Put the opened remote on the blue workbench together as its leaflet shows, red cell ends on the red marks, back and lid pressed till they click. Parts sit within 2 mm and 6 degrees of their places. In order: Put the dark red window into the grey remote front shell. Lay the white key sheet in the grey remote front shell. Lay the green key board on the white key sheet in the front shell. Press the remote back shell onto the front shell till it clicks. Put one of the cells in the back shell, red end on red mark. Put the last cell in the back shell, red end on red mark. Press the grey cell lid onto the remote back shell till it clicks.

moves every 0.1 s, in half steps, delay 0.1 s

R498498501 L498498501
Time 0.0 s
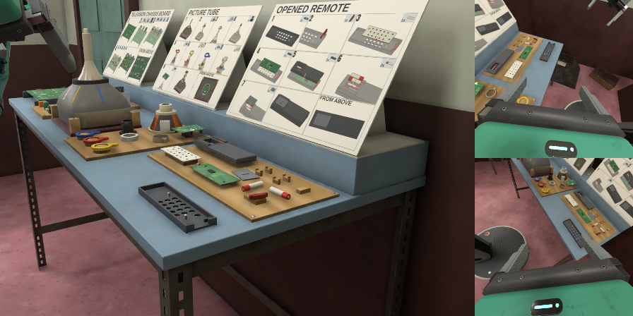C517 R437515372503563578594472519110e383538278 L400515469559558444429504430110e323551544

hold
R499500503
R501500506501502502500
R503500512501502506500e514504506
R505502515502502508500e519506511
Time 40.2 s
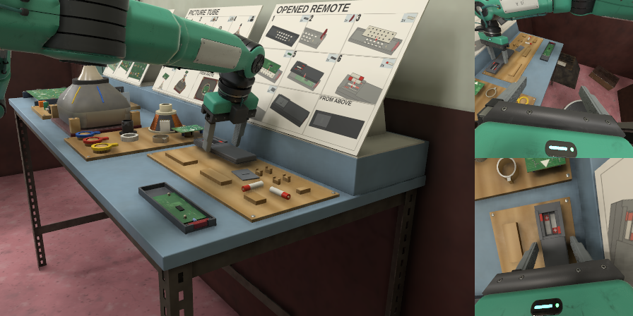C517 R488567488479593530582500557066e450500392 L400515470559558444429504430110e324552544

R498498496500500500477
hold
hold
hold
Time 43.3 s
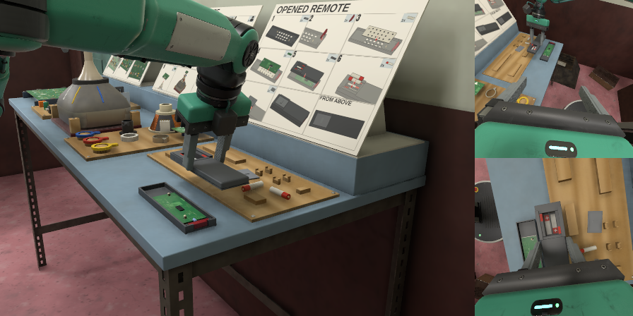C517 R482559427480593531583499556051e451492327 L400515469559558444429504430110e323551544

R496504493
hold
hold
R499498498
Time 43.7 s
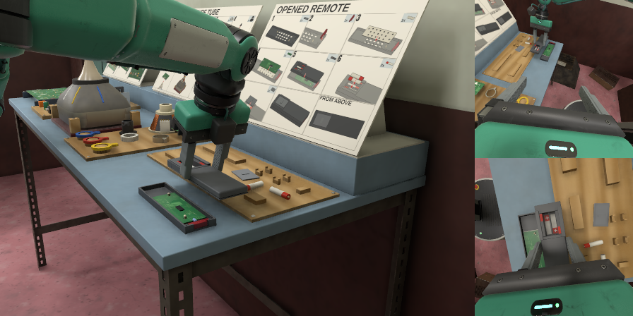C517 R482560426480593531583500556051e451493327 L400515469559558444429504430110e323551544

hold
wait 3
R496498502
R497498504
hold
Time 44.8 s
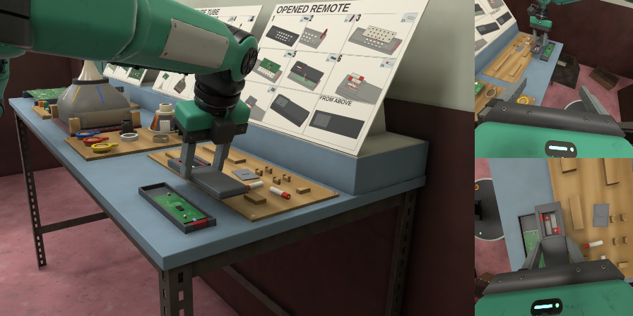C517 R481560425480593531583500556051e451493326 L400515469559558444429504430110e323551544

R463508476
R455510473496500497500
R455512471
R459512476497500499500
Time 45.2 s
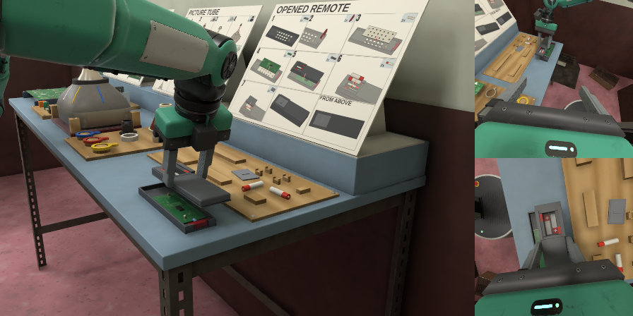C517 R473563420481594529583499556051e448493320 L400515469559558444429504430110e323551544

R474512484
R488512493
R495510498
R497508499
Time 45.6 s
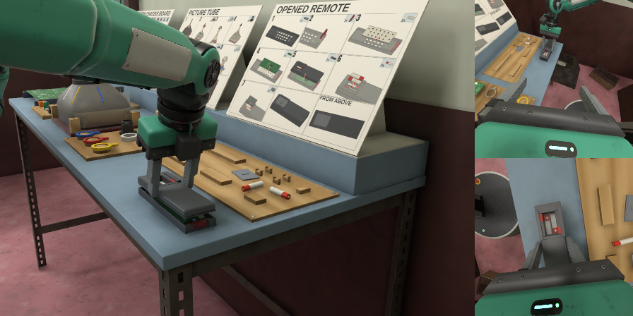C517 R470566418481594528583500556051e447494317 L400515469559558444429504430110e323551544

R499506498503500501500
R499504498504500503500
R499504498504502503500
R498504501
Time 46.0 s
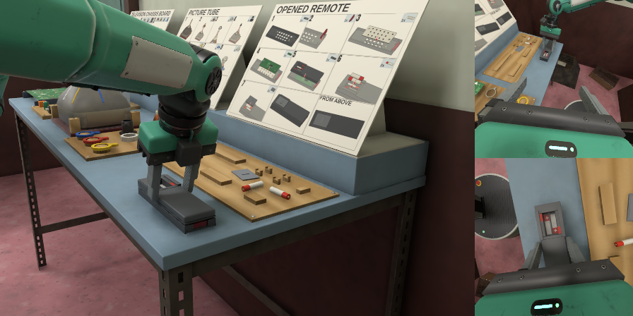C517 R470567418479593530583500556051e447495317 L400515469559558444429504430110e323551544

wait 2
R497506499
R497510499e503498505
R497514499
R497520499
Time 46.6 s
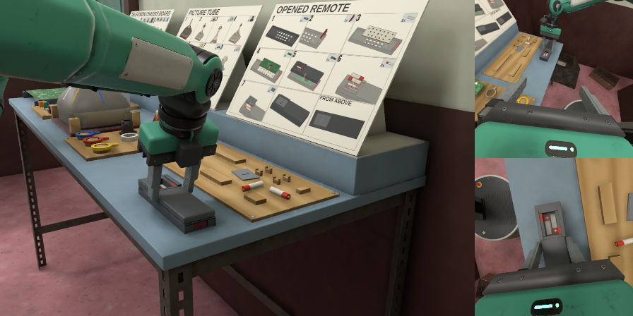C517 R470567418480593530583500555051e447494317 L400515469559558444429504430110e323551544

R497522499
R497524499
R497524499
R497522499
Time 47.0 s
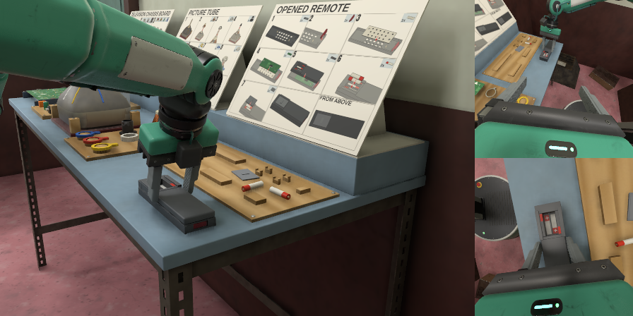C517 R470567418479593531583500555051e447494317 L399515469559558444429504430110e323551544

R497518499
R497510499
R498500501
R501492502
R507486505
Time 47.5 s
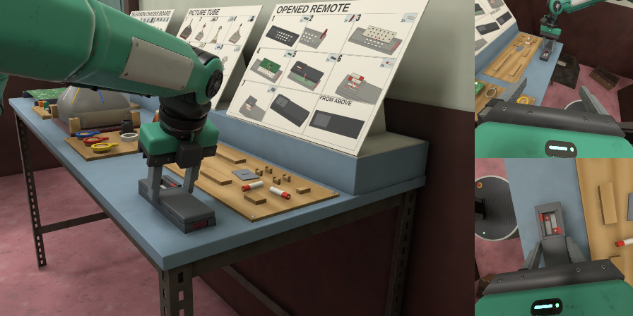C517 R470567418479593531583500555051e447494317 L400515469559558444429504430110e323551544

R511484508
R511490508
R508494507
R504496505
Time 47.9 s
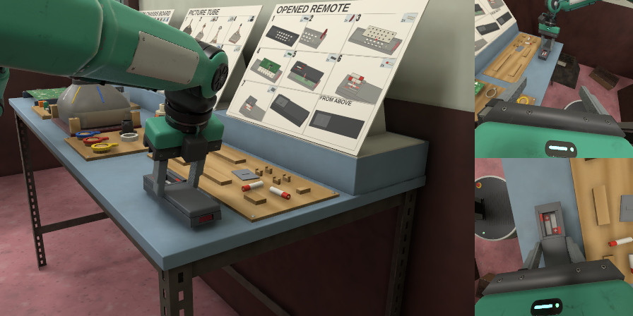C517 R473565419480593530583500555051e448494319 L400515469559558444429504430110e323551544

hold
R498498501
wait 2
R497500499
R497502499
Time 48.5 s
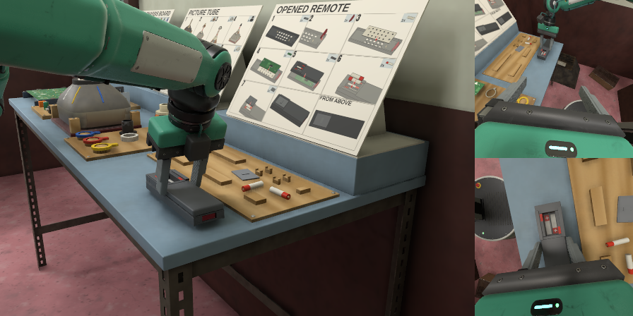C517 R473565420480593530583500555051e448494319 L400515469559558444429504430110e323551544

R499506498
R500506500
R498506501
R498504501500500500510
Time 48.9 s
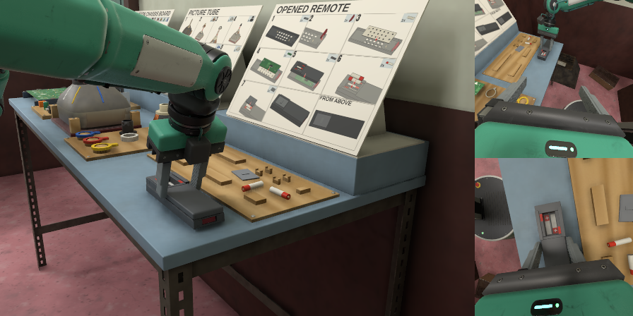C517 R473567420480593530583500555051e448495319 L400515469559558444429504430110e323551544

hold
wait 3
R497498499
hold
hold
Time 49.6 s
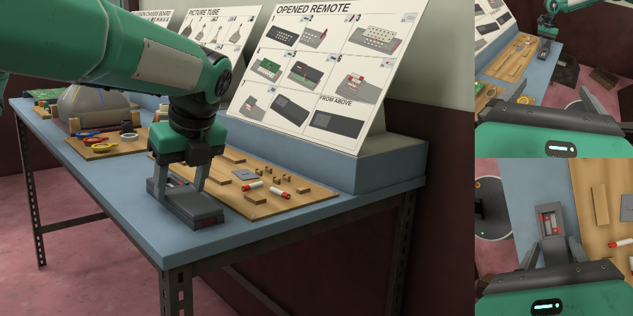C517 R473567420480593530583500555061e448495319 L400515469559558444429504430110e323551544

hold
R498492501
R500482500
R503470501502504499500
R511462504500512500493
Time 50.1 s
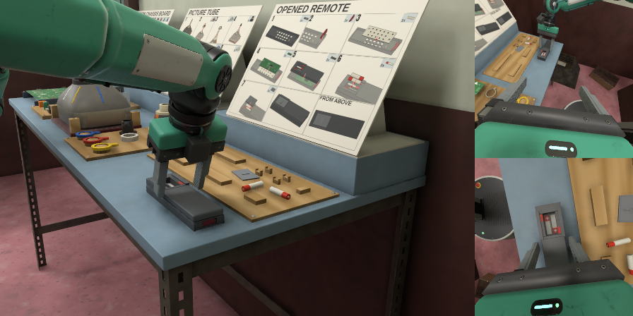C517 R474564420480593531584500554061e448494319 L400515469559558444429504430110e323551544

R528460506500528500500
R546466511499546498500
R562478512499562498500e505486511
R571490514499572498500e509486518 Le500502500
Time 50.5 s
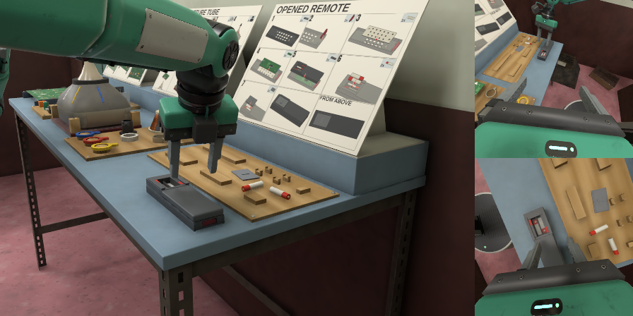C517 R483557422490593535597500526054e448491319 L400515469559558444429504430110e323551544

R578496513499578498500e511486523
R580498512501580497500 Le504504500
R580496512501578497500e511494532
R577494511501578497500e514496542 Le490496498
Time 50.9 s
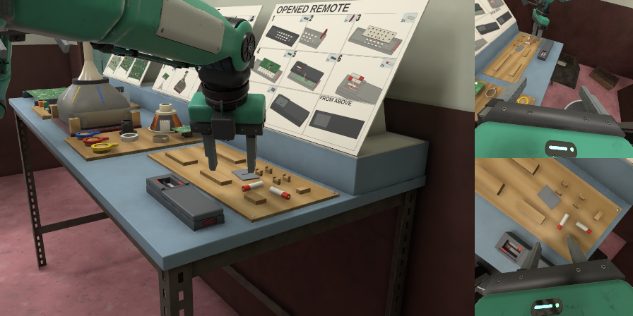C517 R500557425511593535595500470054e451488325 L400515470559558444429504430110e323551544

R571504509499576498500
R569506509499570498500
R555514507499556498500
R538520504501542497500
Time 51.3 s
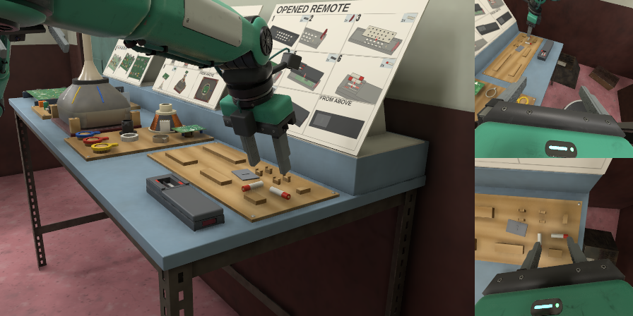C517 R514559427526593525570500428054e454488334 L400515470559558444429504430110e323551544

R521520501501526497500
R511516499500512500500
R502508499500504500500
hold
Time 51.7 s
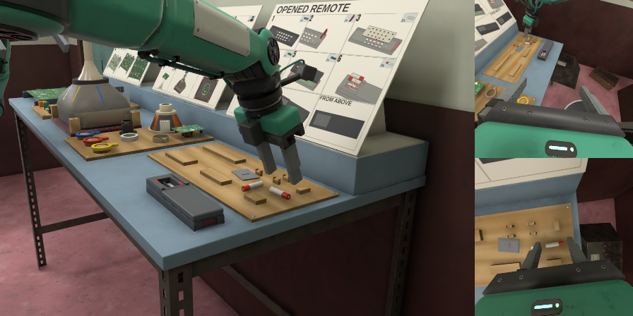C517 R517563427529593522560500420054e454489337 L400515469559558444429504430110e323551544

hold
hold
R498502501
R498506501
R497512499
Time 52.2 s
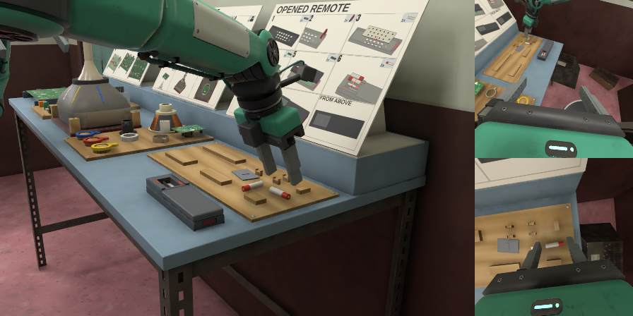C517 R517563427529593522560500420054e454490338 L400515469559558444429504430110e323551544

R497516499500498500500
R496518500
R496514500
R497508499
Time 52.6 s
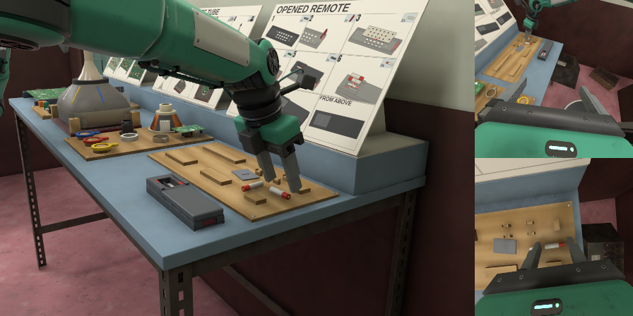C517 R517567427529593522561500421054e454492338 L400515469559558444429504430110e323551544

R499504498
hold
hold
R498498501500500500487
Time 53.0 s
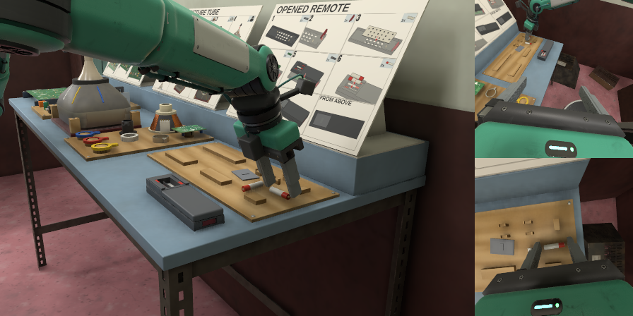C517 R517568427529593522561500421054e454492338 L400515469559558444429504430110e323551544

hold
hold
R497496499
hold
R497492499499500498496
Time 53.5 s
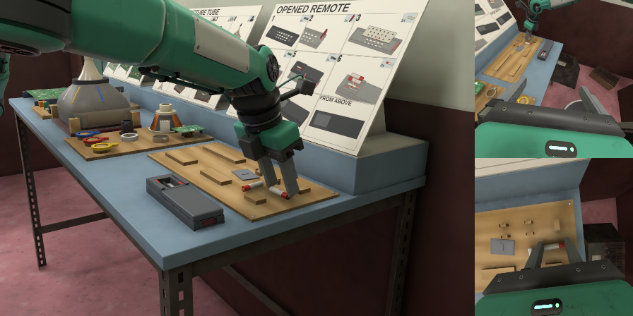C517 R517568427529593522561500421044e454492338 L400515469559558444429504430110e323551544

R498486501
R498476501500500500500
R499466498
R499468498
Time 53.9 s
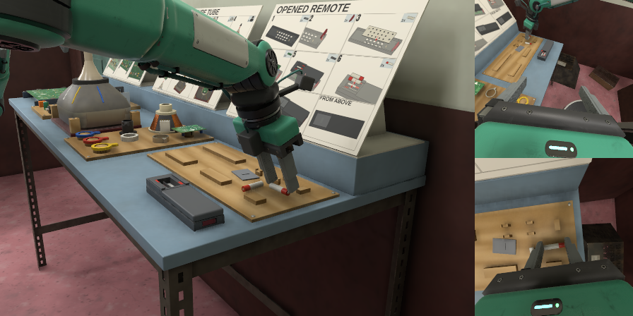C517 R517565427529593522561500421043e454490337 L400515469559558444429504430110e323551544

R497476499
R498486501
hold
hold
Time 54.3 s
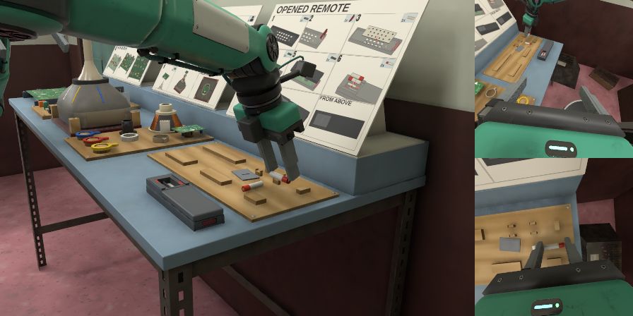C517 R517561427529593522561500421043e454489337 L400515469559558444429504430110e323551544

hold
R489492501
R479486502e502484499
R459480502500502500500e497482490 Le499502498
R439478503
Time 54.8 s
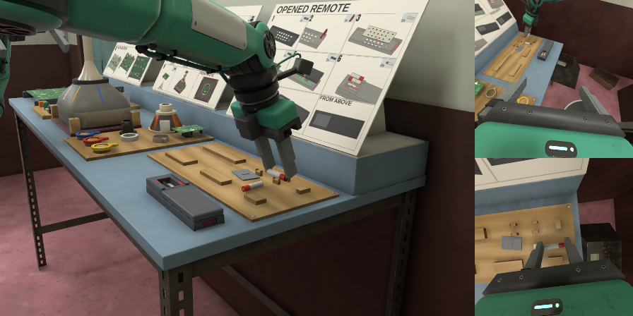C517 R515559427529593522561500420043e454486335 L400515469559558444429504430110e324552544

R419484504500504500500
R405494507500504500500
R400496509500504500500
R399498507500504500500
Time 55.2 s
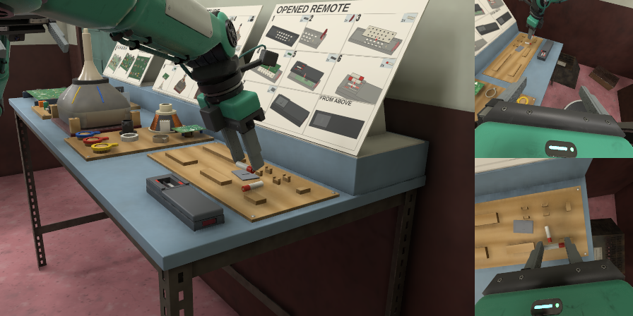C517 R497557429530593521558500419043e452485330 L400515469559558444429504430110e323551544

R401500506500504500500e497496495
R405504507e500496500
R421510508501502502500
R440516505
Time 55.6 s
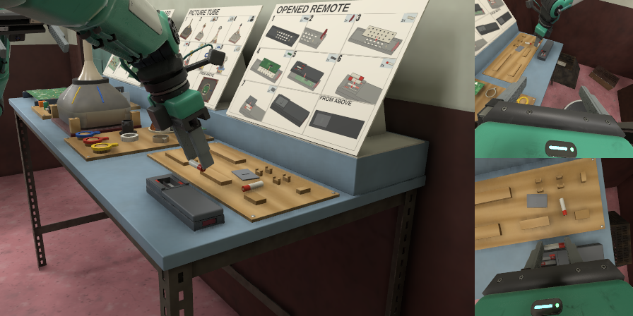C517 R477558430531593521556500417043e452484328 L400515469559558444429504430110e323551544

R463516502500502500500
R482514500
R493508499
hold
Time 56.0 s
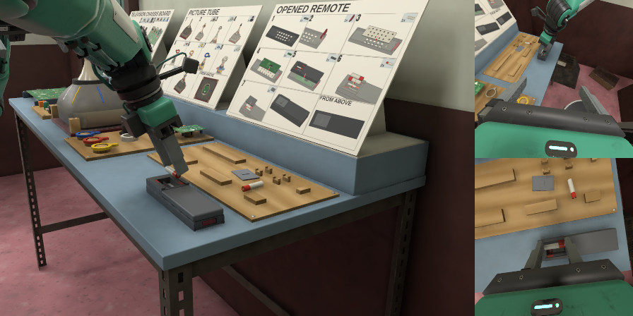C517 R470561430531593520555500417043e452486329 L400515469559558444429504430110e323551544

hold
R498500501495500498500
R498502501491500495500
R497504499490500494500
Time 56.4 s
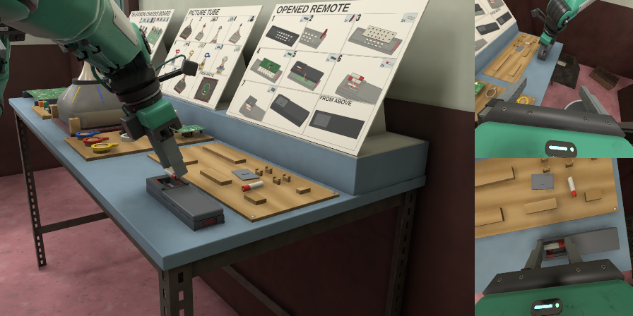C517 R470561430531593518555497417043e453486331 L400515469559558444429504430110e323551544

R497504499490500494500
R497504499
R497504499496500497500
R497504499
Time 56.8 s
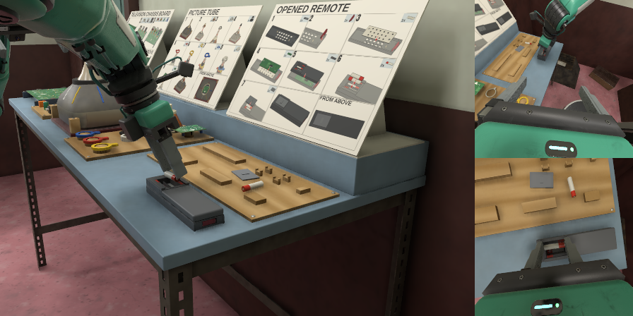C517 R470563430535593513555491417043e453486333 L400515470559558444429504430110e323551544

hold
R498500501
R496500502503500501500
R496500502506500504500
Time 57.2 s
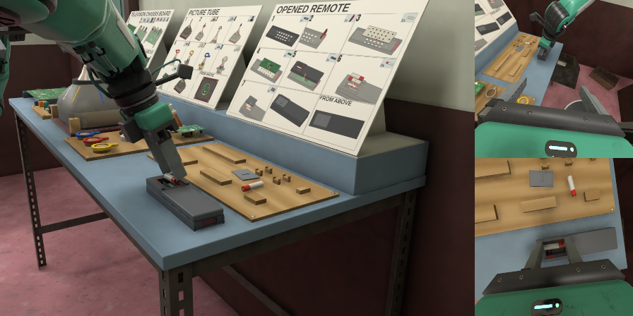C517 R470563430535593513555490417043e454487334 L400515469559558444429504430110e323551544

R498502501510500506500
R499502498511500508500
R499504498509500505510
R499502498505500502509
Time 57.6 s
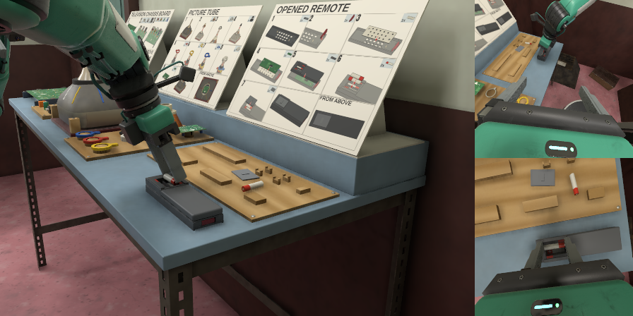C517 R470564431531593519555498417043e452488330 L400515469559558444429504430110e323551544

hold
hold
hold
hold
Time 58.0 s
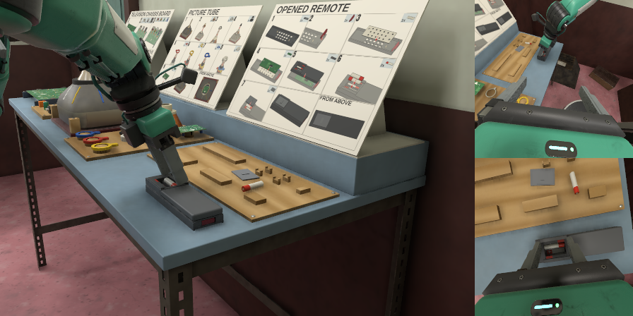C517 R470565431530593520555500417052e452488330 L400515469559558444429504430110e323551544

R500490500
R500484500500496500500
R508474503500484500500e499482494
R520470504500470500500e498478492
R534472506500454500500
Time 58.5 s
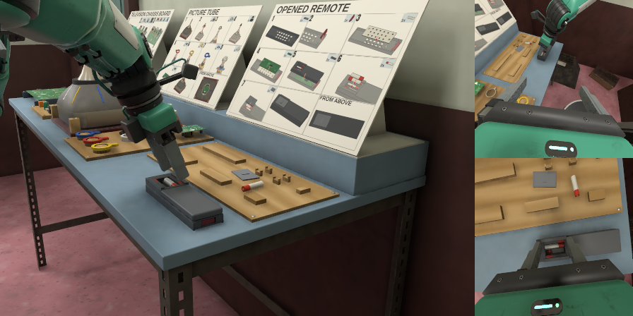C517 R471561431529593522562500421052e452485328 L400515469559558444429504430110e323551544

R542480508499438503500
R549488509499428503500
R552494510500424500500
R551500508500422500500
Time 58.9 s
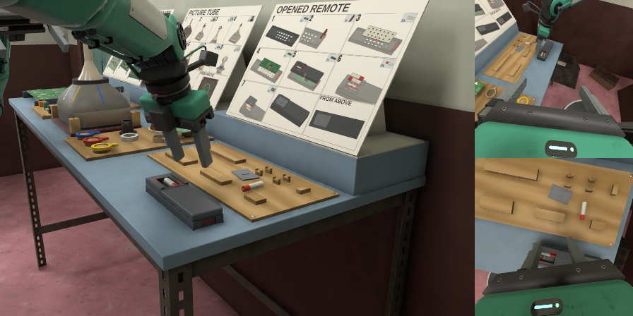C517 R481558433515594532590500457052e452485327 L400515469559558444429504430110e323551544

R550498507500420500500
R552498506500420500500
R551498504500422500500
R546502504500424500500
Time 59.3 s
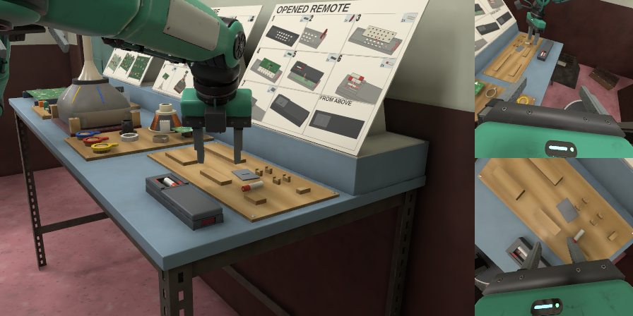C517 R492558435495593535599500512052e454489335 L400515469559558444429504430110e323551544

R544506503500430500500
R535516503500442500500
R526520503500456500500
R515520499499472498500
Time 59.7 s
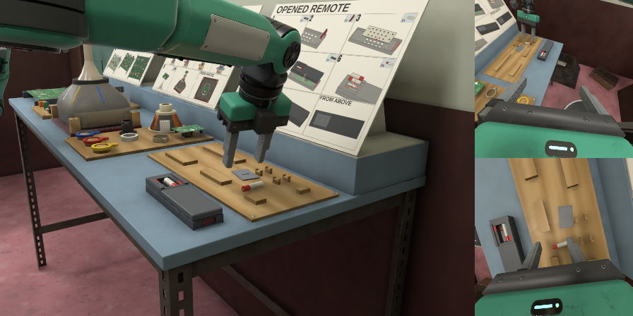C517 R501560436479593530583501556052e456494347 L400515470559558444429504430110e323551544

R508514498499486498500
hold
hold
hold
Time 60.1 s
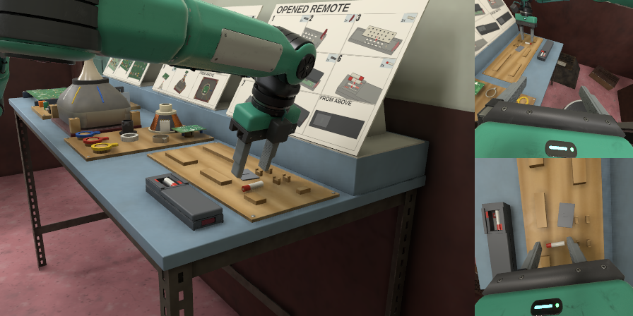C517 R503563435477593527577500563052e456495350 L400515469559558444429504430110e323551544

R498502501
R498508501
R497514499
R499516498
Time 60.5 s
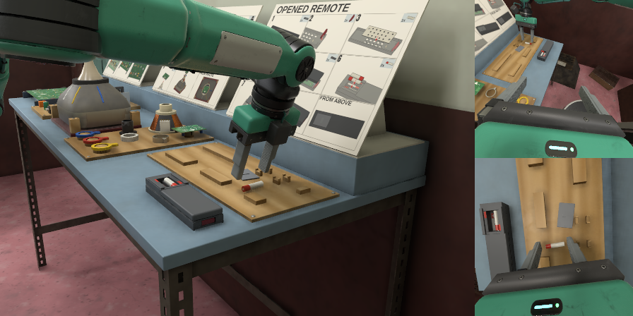C517 R503565436477594527578500563052e456496350 L400515470559558444429504430110e323551544

R499516498
R500512500
R500506500
R497502499
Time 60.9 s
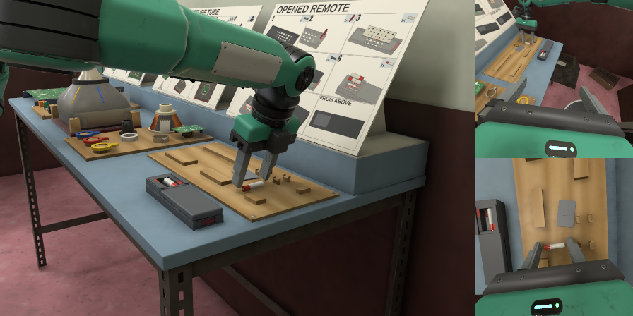C517 R504568436477594527578500563052e456498351 L400515469559558444429504430110e323551544

R497500499
R497500499
R497498499500500500488
R497498499
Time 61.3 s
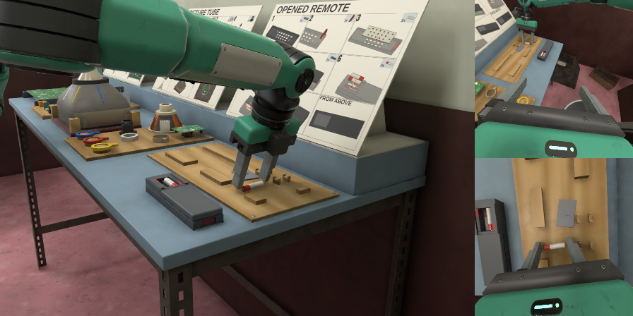C517 R503568436477594527578500563044e456498351 L400515469559558444429504430110e323551544

hold
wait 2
R498494501
R498486501
R497474499
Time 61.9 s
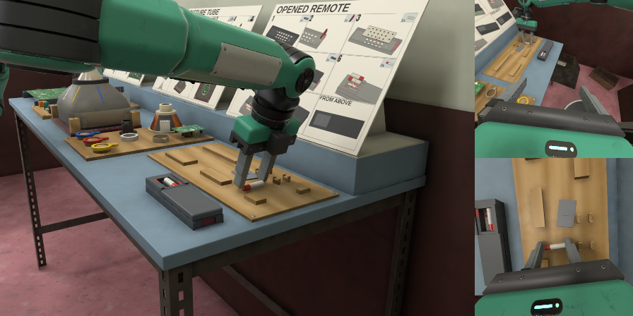C517 R503567436477594527578500563044e456497351 L400515469559558444429504430110e323551544

R499466498
R499466498
R497476499
R497488499
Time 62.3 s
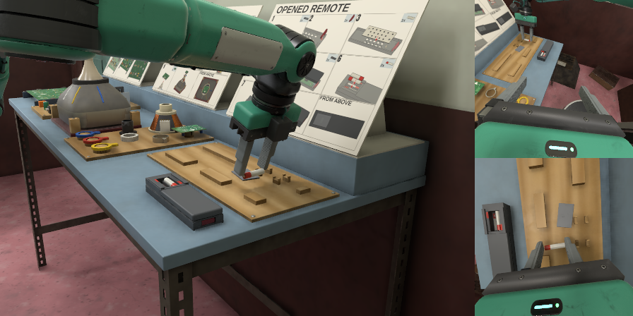C517 R503561436477594527578500563044e456495350 L400515469559558444429504430110e323551544

hold
hold
hold
R491490500502508499500e501490493
R484484499501520497500
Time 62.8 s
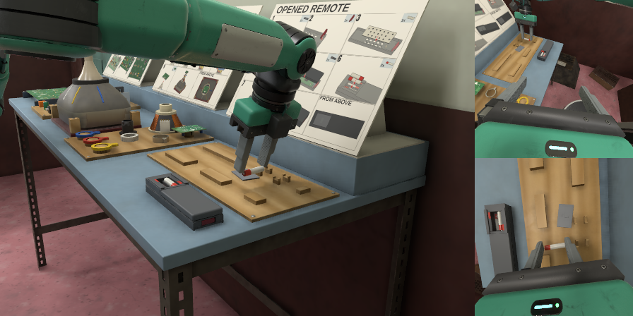C517 R503561436477593527578500563044e456494349 L400515469559558444429504430110e323551544

R471478496499538498500
R457480494500554500500
R448484494502566499500
R443492492502574499500
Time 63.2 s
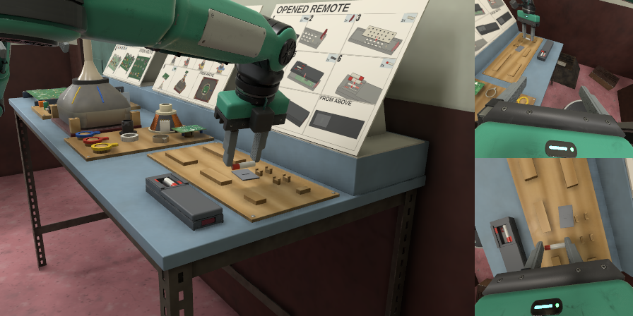C517 R497557435488594533593500536044e454489336 L400515469559558444429504430110e323551544

R440496492502580499500
R439496490500580500500
R439498490501580502500e491474473
R438498488501580502500
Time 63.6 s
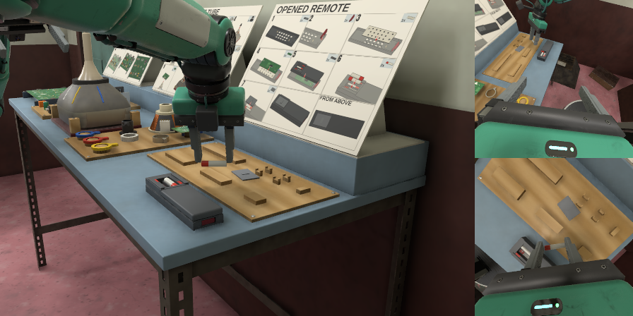C517 R484557433508594534598499480044e451484327 L400515469559558444429504430110e323551544

R438500488500580500500
R441502489500576500500
R450508489500564500500
R462516490500552500500
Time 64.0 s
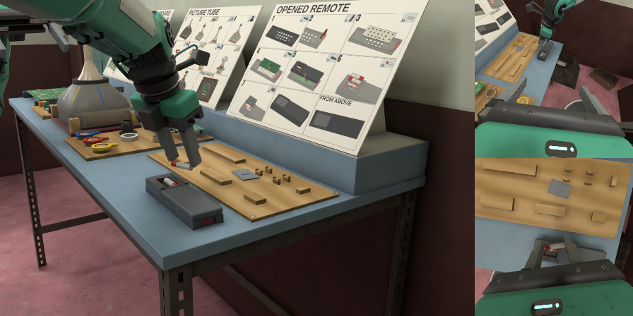C517 R472557430524594526573500431044e451483326 L400515469559558444429504430110e323551544

R475518494500534500500
R485514496500518500500
R493506499e502496508
Re502496504
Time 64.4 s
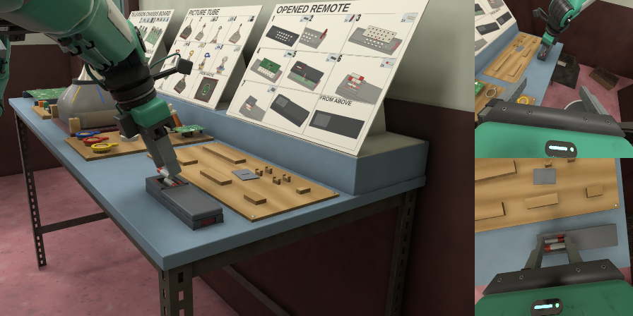C517 R467561429529594520556500417044e452484328 L400515469559558444429504430110e323551544

hold
hold
hold
R497502499504502503500
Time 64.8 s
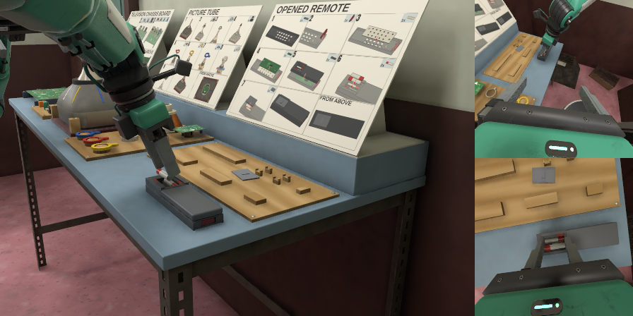C517 R467561429529594520556500417044e452484328 L400515469559558444429504430110e323552544

R497504499509502505500
R499506498510500506500
R499504498509500505500
R499504498506500504500
